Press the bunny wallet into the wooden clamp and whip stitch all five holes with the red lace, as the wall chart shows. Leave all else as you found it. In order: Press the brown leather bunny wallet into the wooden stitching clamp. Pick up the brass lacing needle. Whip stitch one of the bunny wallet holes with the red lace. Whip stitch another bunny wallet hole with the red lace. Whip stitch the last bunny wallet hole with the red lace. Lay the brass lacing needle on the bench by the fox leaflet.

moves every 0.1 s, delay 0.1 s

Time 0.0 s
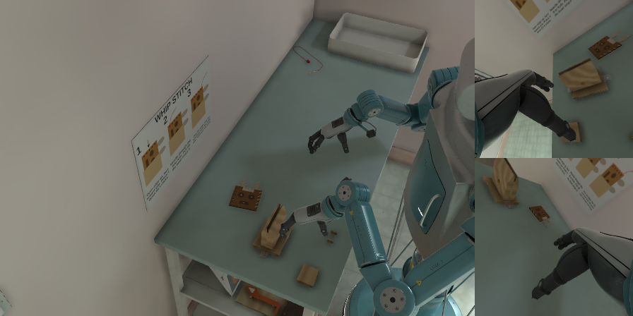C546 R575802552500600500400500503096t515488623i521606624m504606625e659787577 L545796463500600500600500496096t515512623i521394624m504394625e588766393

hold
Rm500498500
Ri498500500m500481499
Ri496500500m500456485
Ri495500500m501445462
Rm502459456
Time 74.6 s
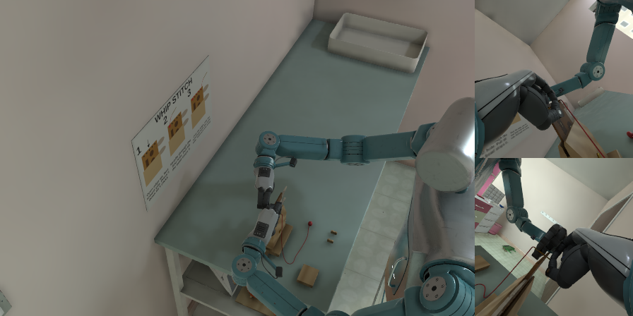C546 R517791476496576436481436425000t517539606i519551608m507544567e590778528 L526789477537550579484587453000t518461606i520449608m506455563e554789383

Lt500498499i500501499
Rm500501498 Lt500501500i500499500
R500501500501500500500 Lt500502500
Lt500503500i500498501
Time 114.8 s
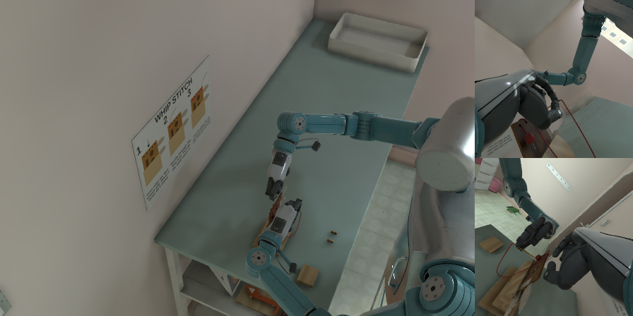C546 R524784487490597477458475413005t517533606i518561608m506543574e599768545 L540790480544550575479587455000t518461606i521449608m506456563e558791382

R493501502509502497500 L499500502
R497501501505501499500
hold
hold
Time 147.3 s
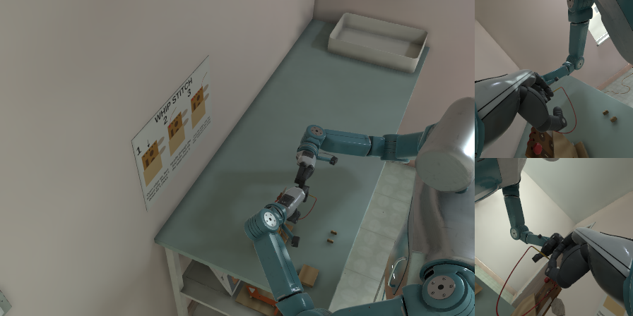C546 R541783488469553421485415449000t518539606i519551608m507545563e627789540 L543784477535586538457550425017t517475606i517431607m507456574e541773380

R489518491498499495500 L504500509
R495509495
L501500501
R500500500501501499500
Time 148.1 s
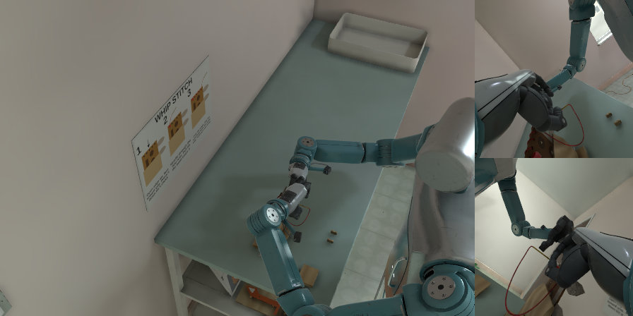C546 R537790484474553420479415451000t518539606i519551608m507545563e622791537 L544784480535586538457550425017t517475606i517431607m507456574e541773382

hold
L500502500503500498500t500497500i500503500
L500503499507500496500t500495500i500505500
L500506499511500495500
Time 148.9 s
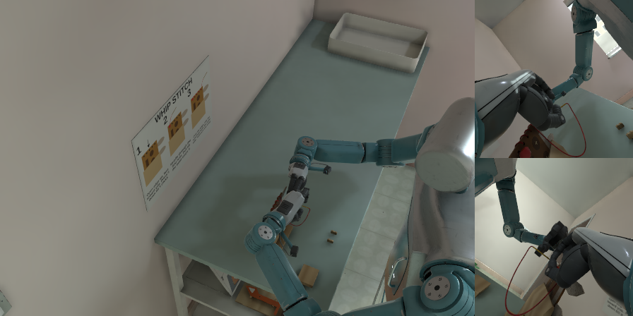C546 R537790484473553420479415451000t518539606i519551608m507545563e622791537 L545786480545570555464571439008t517470606i518439608m507456574e547782382

L504511504516500492500t500497500i500505500
L505510506513500494500t500496500i500505500
L506508506509500496500t500496500i500505500
L504505504505500498500t500496500i500505500
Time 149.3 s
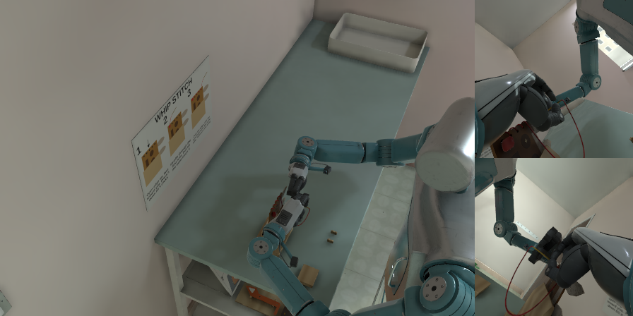C546 R537790485473553420479415451000t518539606i519551608m507545563e622791537 L547790483551553568472585455001t517467606i519444608m507456574e555789385

Li500505500
Lt500497500i500503500
Lt500497500i500501500
Lt500497500i500499500
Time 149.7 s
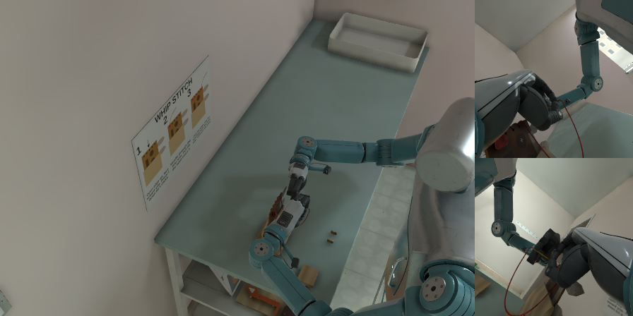C546 R537790484473553420479415451000t518539606i519551608m507545563e622791537 L548791483552550570473587458000t517463606i519448608m507456574e557790387

Lt500496500
Lt500500499i500502499
Lt501499499i501504498
Lt501498498i501505497m500500497
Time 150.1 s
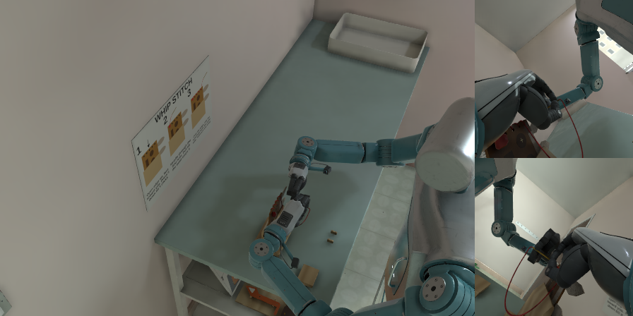C546 R537790485473553420479415451000t518539606i519551608m507545563e622791537 L548791483552550569473586458000t517461606i519448608m507456574e557790387

hold
Lt500497498m500500497
Lt500496498i501505498m500500497
Li501505497m500500497
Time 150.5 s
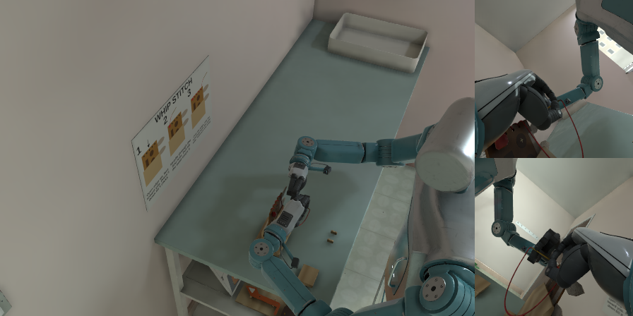C546 R537790485473553420479415451000t518539606i519551608m507545563e622791537 L548791483552550569473586458000t518461606i519449608m507456571e557790387

Lm500500497
Lt501495497m500500497
Rt500503498i501497498
Rt500499500i500499500 Li501505497m500500497
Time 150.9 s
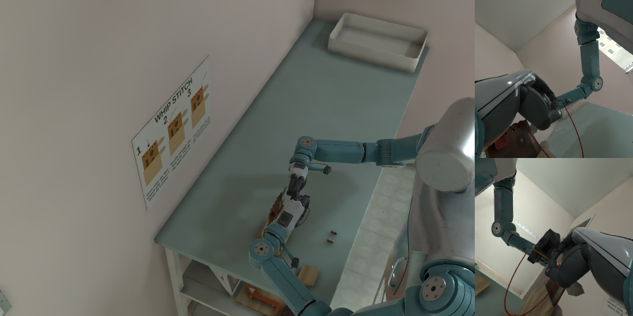C546 R537790485473553420479415451000t518539606i519551608m507545563e622791537 L548791483552550569473586458000t518461606i519449608m507456567e557790387

Ri500501500
Rt500498500i499502500 Lm500500497
Rt500497500i499503500
Rt500497500i499504500
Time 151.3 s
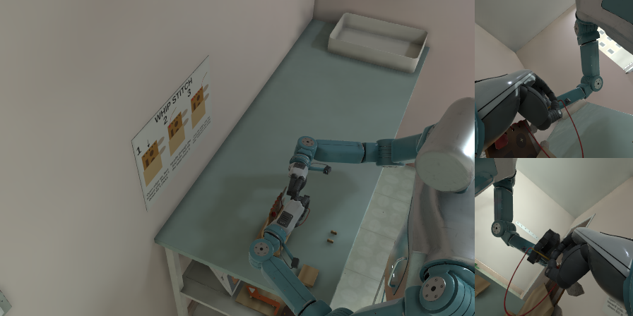C546 R537790484473553420479415451000t518537606i519552608m507545563e622791537 L548791483552550569473586458000t518461606i519449608m507456564e557790387

Rt500494501i499509500m500500502
Rt500497500m500499507
Rm500498508
Rm499499507
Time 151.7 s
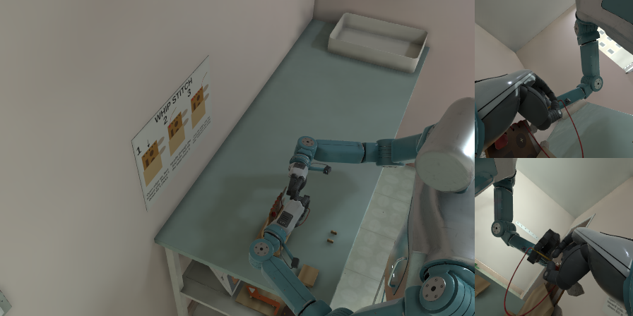C546 R537790484473553420479415451005t518532606i518560608m507544567e622791537 L548791483552550569473586458000t518461606i519449608m507456563e557790387

R501498503m499500505
R502494509m500500502
R502490512503500499500m500500502 L499500501
R500488510508501497500 L498500502500499500500
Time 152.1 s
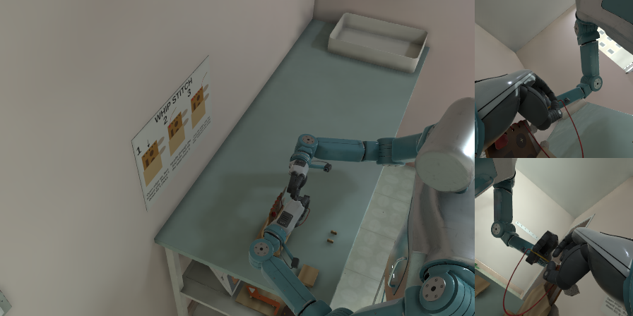C546 R538789487473553420479416451005t518533606i518561608m506543573e622790538 L548791483552550569473586458000t518461606i519449608m507456563e557790387

R497487506513501495500 L498500502500497500500
R495487503516501494500 L498500502500496500500
R494488501517502494500 L498500502500497500500
R493489501518502494500 L497499503500497499500
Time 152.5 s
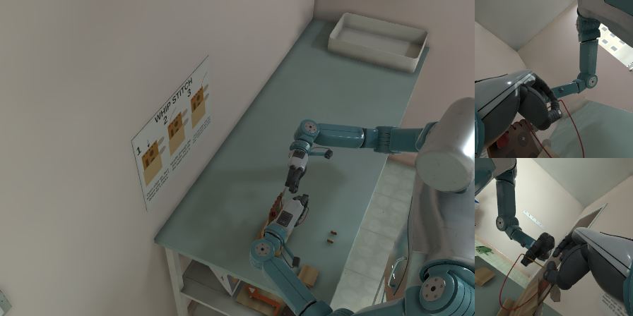C546 R537784490477570432472428436005t518533606i518562608m506543574e621783545 L547791484549550571475586457000t518461606i519449608m507456563e557791387

R492492502518502494500 L497499503500497499500
R489496503518503494500 L497499503500497500500
R487499503517503494500 L497500503500497500500e499499498
R486501504517502494500 L497500504501497500500
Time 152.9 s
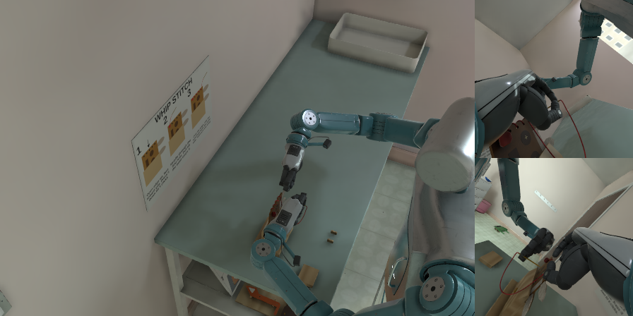C546 R533782491482587453464450421005t518533606i518562608m506543574e614774550 L545790486546550573477587456000t518461606i519449608m507456563e558791387

R486502504518502494500 L497500504501497500500
R486503504518502494500 L497500504500497500500
R487503503516502494500 L497499503500497500500
R488502503514502495500 L497499502500498500500
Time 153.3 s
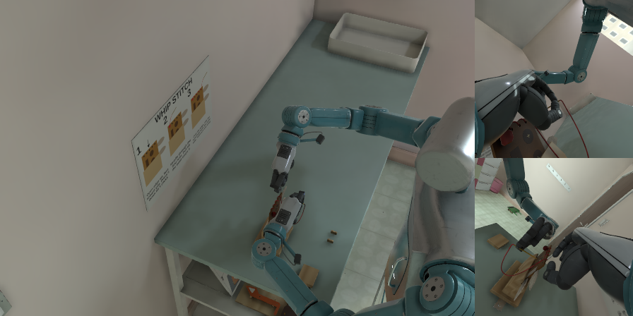C546 R527783494490597477458475413005t518533606i518562608m506543574e604766550 L544790487543549575479587455000t518461606i519449608m507456563e558791386

R492501502510502497500 L499500502500499500500
L499500501
R500500500501500500500
R500500500
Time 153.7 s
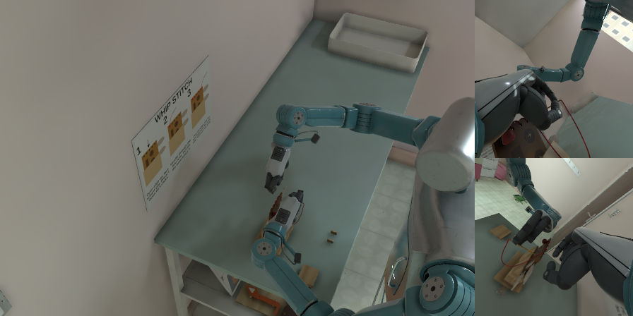C546 R525784495494599488455486412005t518533606i518562608m506543574e598762548 L543790488542549576480587455000t518461606i519449608m507456563e558791387

hold
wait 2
R500501501496500502500
R500502501492500503500
R500503502488500506500e515510505
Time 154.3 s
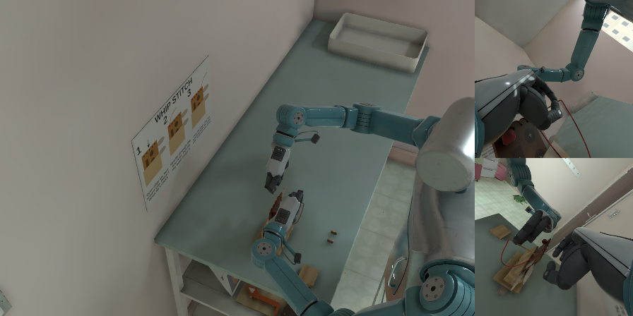C546 R525784495493599486456484412005t518533606i518562608m506543574e599763548 L543790488542549576480587455000t518461606i519449608m507456563e558791387

R500504503485500508500
R500505504483500508500
R500505504482500508500
R500505503483500508500
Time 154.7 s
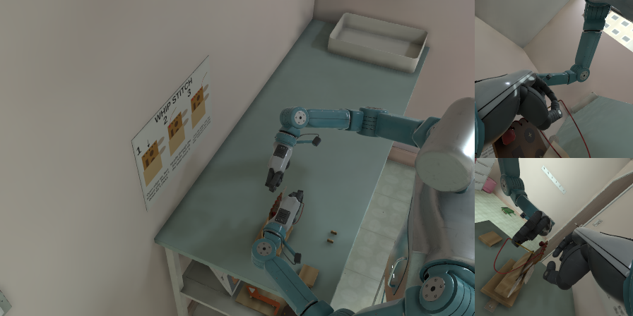C546 R524785495483593467459463417005t518533606i518562608m506543574e606768550 L543790488542549576480587455000t518461606i519449608m507456563e558791387

R499505503483500509500
R499505503483500509500
R500506503483500508500
R500505502486500506500
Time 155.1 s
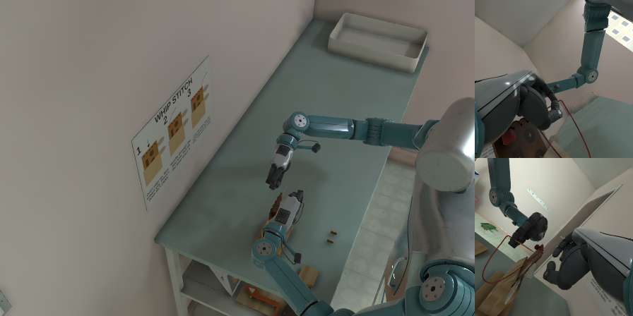C546 R524787496472579445465438430005t518533606i518562608m506543574e612777546 L543790488542549576480587455000t518461606i519449608m507456563e558791387

R499504501490500505500
R499502500495500503500
hold
hold
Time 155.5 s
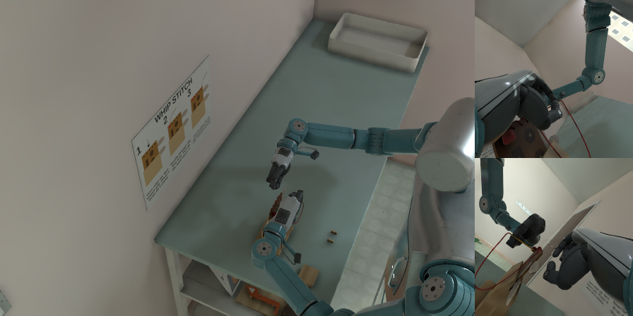C546 R523788496466567434470426440005t518533606i518562608m506543574e614783542 L543790488542549576480587455000t518461606i519449608m507456563e558791387

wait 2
R500500500500499500500
L498500500
R500500499501498499500 L496500500
R500501498501497499500 L495500501
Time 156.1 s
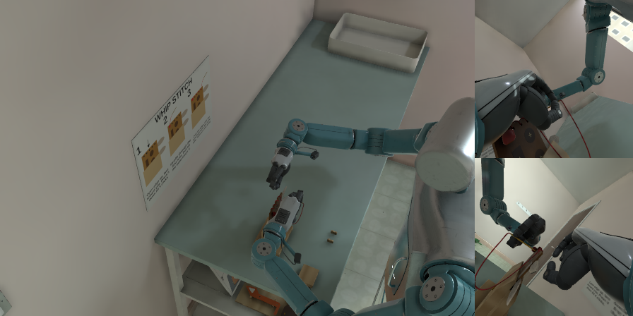C546 R523788496467567434471426440005t518533606i518562608m506543574e613783542 L543790488542549576480587455000t518461606i519449608m507456563e558791387

R500501498501496499500 L495500501500500499500
R500501498502496499500 L495500502
R500500498502496499500 L494500502500499500500
R500501497502496499500 L494499502
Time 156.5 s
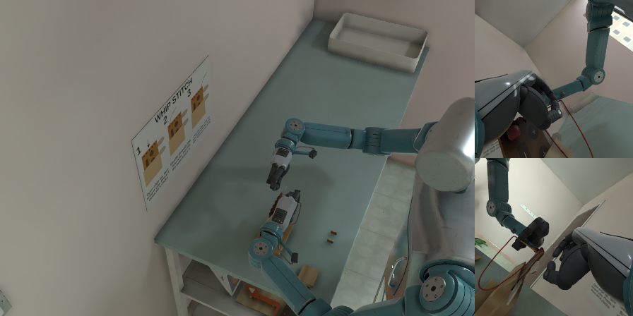C546 R524788495471569433473427437005t518533606i518562608m506543574e611782542 L541790488543549576480587455000t518461606i519449608m507456563e557790388

R500501497502495499500 L495500501500498500500
R500502496503493499500 L496500502500497500500
R500501495503493499500 L496500502499496500500
R500502495503493498500 L495499502500495500500
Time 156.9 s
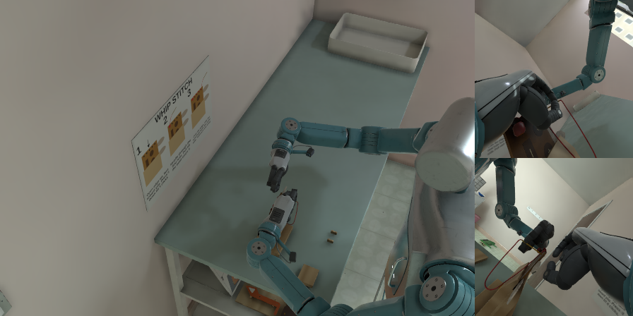C546 R524789494477571434477430433005t518533606i518562608m506543574e607780541 L539790489540549577481587454000t518461606i519449608m507456563e557790389

R500502496503492498500 L495500502500495500500
R500502495503492498500 L496500502500495500500
R500502495503492498500 L496500502500495500500
R500501495503492498500 L496500502500495500500
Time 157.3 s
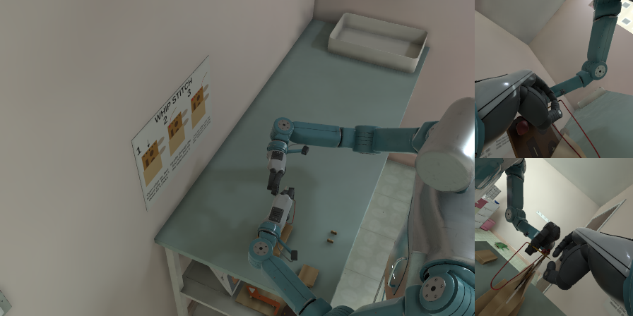C546 R524790492486574435483433428005t518533606i518562608m506543574e601778539 L537790490535549580485587453000t518461606i519449608m507456563e558791388

R500501495503493499500 L496500502500496500500
R500501496503494499500 L496500502500496500500
R500501498502495499500 L497500502500497500500
hold
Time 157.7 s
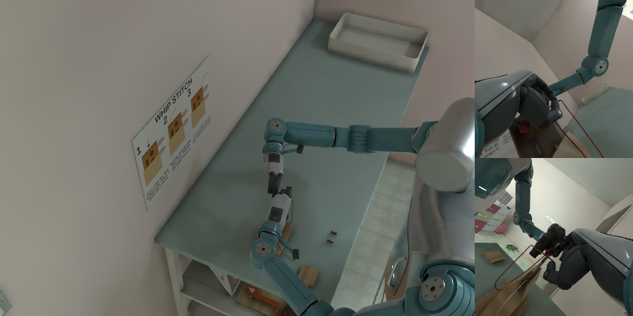C546 R525790490495577437489437423005t518533606i518562608m506543574e596775537 L535790491530549582488587452000t518461606i519449608m507456563e559792387

R500500500
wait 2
Rt499502500i500497500
Rt500505500i501495500
Ri501495500
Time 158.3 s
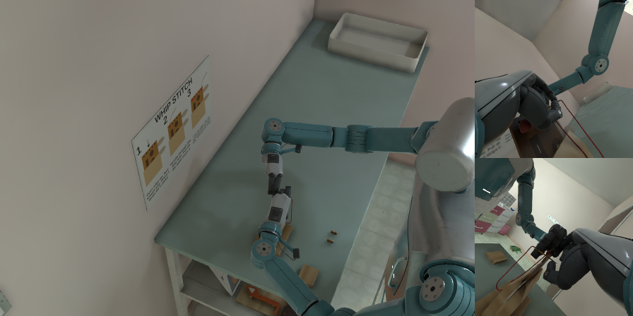C546 R525791490496578437491437423004t518533606i518561608m506543574e595774537 L534790492529549582488587452000t518461606i519449608m507456563e559792387

Ri500495500
Ri500495500
Ri501495499
Rt500502500i501495499
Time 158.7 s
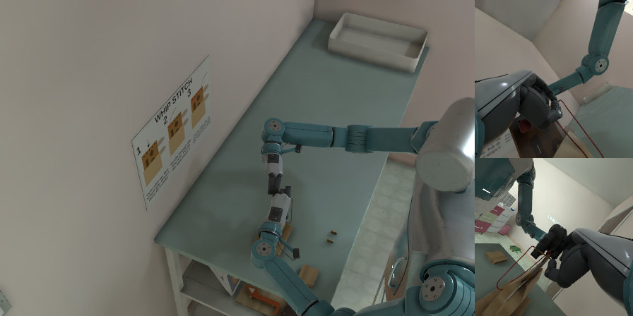C546 R525791490496578437491437423000t518538606i519555608m506543574e595774537 L534790492529549582488587452000t518461606i519449608m507456563e559792387

Rt500503500i501495499
Rt500504500i499500500
Rt500501499i500498499
Rt500503498i501496498m500501498
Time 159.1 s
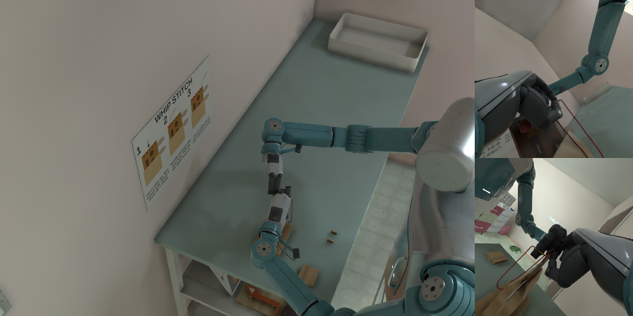C546 R525790490496578437490437423000t518539607i519551608m506543574e595774537 L534790492529549582488587452000t518461606i519449608m507456563e559792387

Rt500504497i501494497m500500497
Rm500500497
Rt501506497i501494496m500500497
Rm500500497
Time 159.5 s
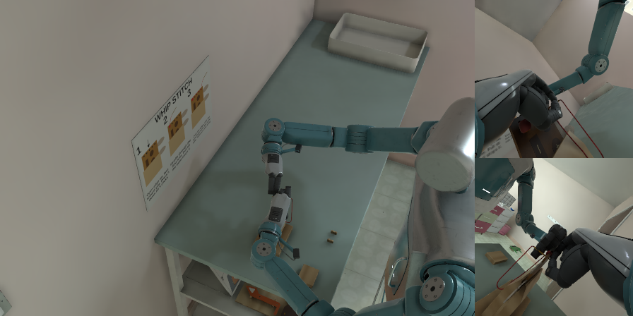C546 R525790490496578437491437423000t518539606i519551608m506543571e595774537 L534790492529549582488587452000t518461606i519449608m507456563e559792387

Rm500500497
Rm500500497
hold
Rt500506497m500500497
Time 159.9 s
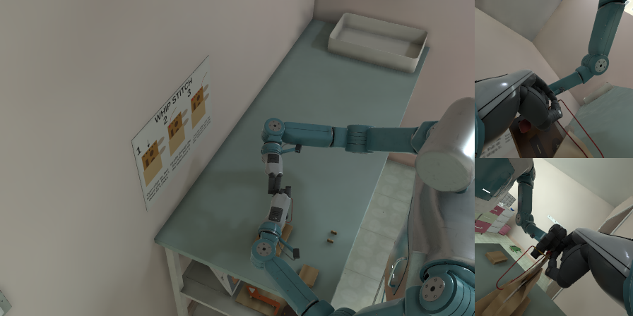C546 R525790490496578437490437423000t518539606i520551608m506544567e595774537 L534790492529549582488587452000t518461606i519449608m507456563e559792387

hold
Lt500497499i501503499
R500500500501500500500m500501498 Lt501500500i500501500
Lt500501500i500499500
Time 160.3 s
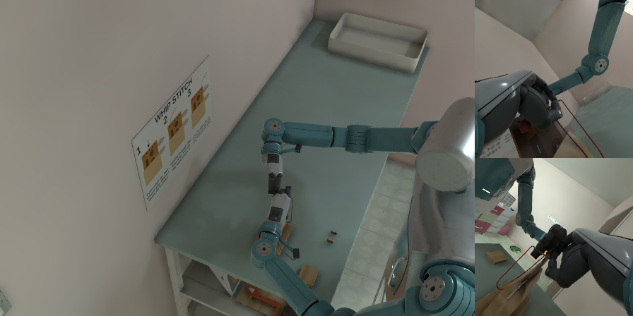C546 R525790490496578437490437423000t518539606i520551608m506544565e595774537 L534790492529549582488587452000t518461606i520449608m507456563e559792387

R500501499501500500500 Lt500502500i500498500
R500501499501500500500 Lt500503500i500497500
R500500500502500500500 Lt500504500i499497500
Lt499508500i498489500m500501504
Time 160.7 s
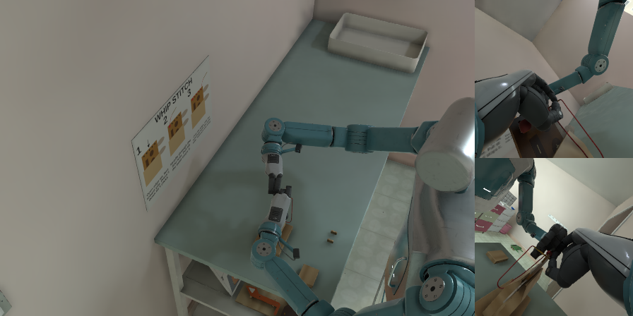C546 R525791490496579439491439422000t518539606i520551608m506545563e595774537 L534790492529549582488587452000t518464606i519447608m507456563e559792387

R499500500501500500500 L500499499t499513500i498485500m500501506
R494500501501500500500t500503498i500496497m500500501 L499498497t499509500m499501508
R487500502 L498497494m499500506
R481499504m500500503 L498495492m500499505
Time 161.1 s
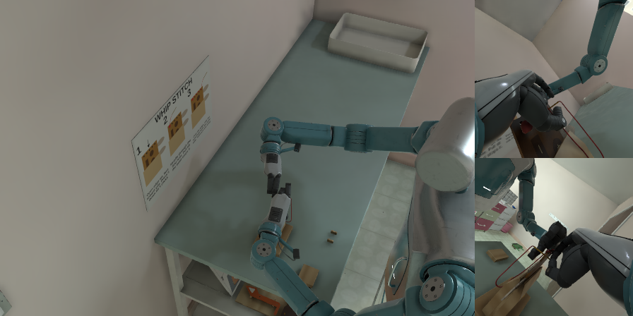C546 R523791490497580440490440421000t518539606i519551608m506545564e594773537 L534789491529549582488587452015t517475606i517433608m506457570e559792387

R477499506500501500500 L498493490
R479497511500505501500 L500491487m500500502
R485497519500510502500e501493507 L503489484e498500481
R490496527499514503500t501505498i501495497 L508487482
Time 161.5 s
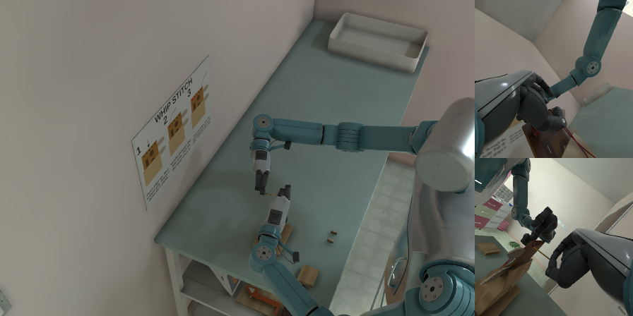C546 R514790494493580440487440421000t518539606i519551608m506544566e586768533 L534786486529549582488587452016t517475606i517432608m506456574e558792383

R493495531499517504500m500500499 L510485481
R495496532499518505500t500506497i501494496m500500498 L510485481
R497495532498518505500 L509486483
R499495533498518504500 L508489486
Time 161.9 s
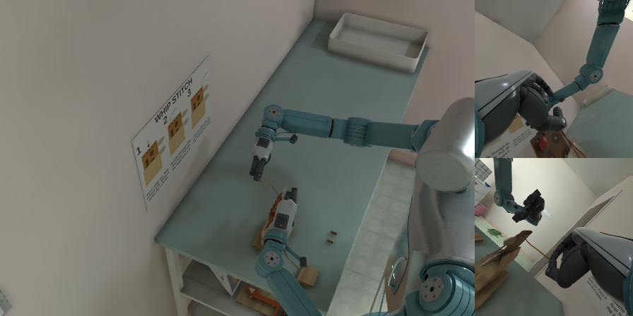C546 R511788507475578443473437427000t518539606i519551608m506544565e594770540 L537780478529550582488587452016t517475606i517432608m506457574e558793374

R502495534498519504500t501506497m500501498 L507491490
R504495534498519504500 L506493492
R505495534498518505500e533505515 L506494494
R505495534499518505500 L505495494
